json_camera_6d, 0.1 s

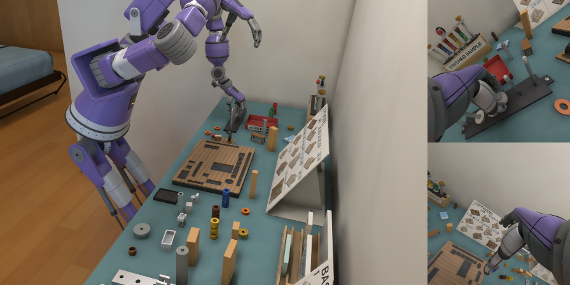R 86 -338 1167, -5 88 47, 96 17 -21, 96, tips 15 -12 123, 21 106 124, 4 106 125, -13 107 122. L 109 -146 1765, -6 88 47, -96 -17 21, 24, tips 15 -26 124, 24 -64 125, 6 -67 125, -10 -43 55. Base. Camera 1552, 6 -88 -47
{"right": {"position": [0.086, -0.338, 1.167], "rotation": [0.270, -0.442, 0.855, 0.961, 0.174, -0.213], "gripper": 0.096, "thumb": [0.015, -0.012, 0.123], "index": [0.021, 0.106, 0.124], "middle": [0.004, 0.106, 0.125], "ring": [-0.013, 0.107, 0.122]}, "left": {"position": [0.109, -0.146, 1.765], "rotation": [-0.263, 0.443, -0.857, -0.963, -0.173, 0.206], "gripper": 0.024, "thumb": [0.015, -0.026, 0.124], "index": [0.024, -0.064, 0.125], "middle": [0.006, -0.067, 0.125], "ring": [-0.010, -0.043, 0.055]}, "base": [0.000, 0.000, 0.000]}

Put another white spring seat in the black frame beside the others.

{"right": {"position": [0.085, -0.338, 1.167], "rotation": [0.270, -0.443, 0.855, 0.961, 0.175, -0.213], "gripper": 0.096, "thumb": [0.015, -0.012, 0.123], "index": [0.021, 0.106, 0.124], "middle": [0.004, 0.106, 0.125], "ring": [-0.013, 0.107, 0.122]}, "left": {"position": [0.108, -0.127, 1.776], "rotation": [-0.263, 0.444, -0.857, -0.963, -0.170, 0.208], "gripper": 0.010, "thumb": [0.017, -0.046, 0.118], "index": [0.022, -0.055, 0.122], "middle": [0.006, -0.058, 0.122], "ring": [-0.010, -0.043, 0.055]}, "base": [0.000, 0.000, 0.000]}
